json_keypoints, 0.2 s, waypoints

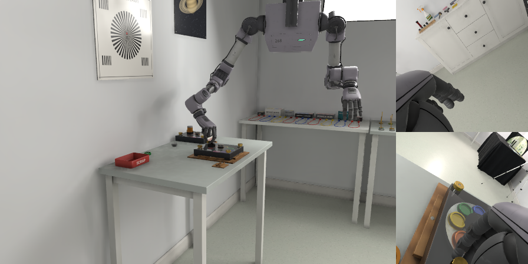R 334 -388 59, -1 -1 -100, 41 91 -1, 16, tips 15 30 124, 22 60 125, 5 63 125, -12 41 57, -27 39 52. L 309 280 215, 0 0 -100, -100 0 0, 96, tips 15 12 123, 26 -105 124, 5 -107 125, -16 -106 122, -40 -102 103. Base. Camera 1988 87 434, -93 -30 -19, -31 95 0
{"right": {"points": [334.5, -386.3, 178.8, 326.2, -404.3, 59.1, 341.0, -371.2, 58.5], "thumb": [14.7, 30.5, 124.2], "index": [21.6, 60.4, 125.4], "middle": [5.0, 63.0, 124.7], "ring": [-11.6, 41.3, 57.1], "little": [-27.4, 38.6, 52.0]}, "left": {"points": [309.5, 280.3, 334.7, 251.5, 280.1, 214.7, 367.5, 280.0, 214.6], "thumb": [15.0, 12.1, 123.0], "index": [25.9, -105.4, 124.4], "middle": [5.0, -106.7, 125.0], "ring": [-16.1, -106.2, 121.7], "little": [-39.7, -102.0, 103.2]}, "base": [0.0, 0.0, 0.000]}

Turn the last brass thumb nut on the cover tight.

{"right": {"points": [333.2, -386.0, 178.8, 325.1, -394.2, 58.8, 342.6, -381.4, 58.8], "thumb": [16.1, 41.0, 121.4], "index": [20.6, 53.1, 123.2], "middle": [5.0, 58.1, 122.9], "ring": [-11.5, 41.2, 57.0], "little": [-27.2, 38.7, 51.8]}, "left": {"points": [309.7, 280.0, 334.7, 251.7, 280.0, 214.7, 367.7, 280.0, 214.8], "thumb": [15.0, 12.0, 123.1], "middle": [5.0, -106.5, 125.1], "ring": [-16.1, -106.3, 121.7]}, "base": [0.1, 0.0, 0.000]}
